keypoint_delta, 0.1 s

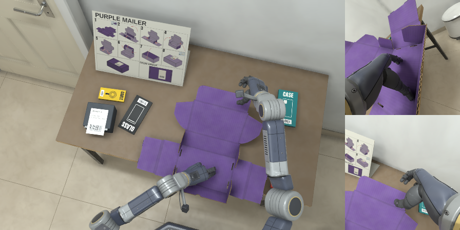R 248 1210 488, -33 94 9, 26 0 96, 57, tips 15 11 124, 24 83 125, 6 83 125, -10 40 66, -21 39 60. L 107 1483 222, 12 97 22, -93 18 -32, 96, tips 14 13 121, 24 -106 124, 7 -106 125, -10 -40 66, -21 -39 60. Base. Camera 2279, -1 95 32, 100 1 0

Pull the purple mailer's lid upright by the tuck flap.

R500509500501499505498500494t500504500i500496500m500496500r499500501l500500500 L498506502500500501501500500t497502499i500500500m500499500r500500500l500500500 B500500500
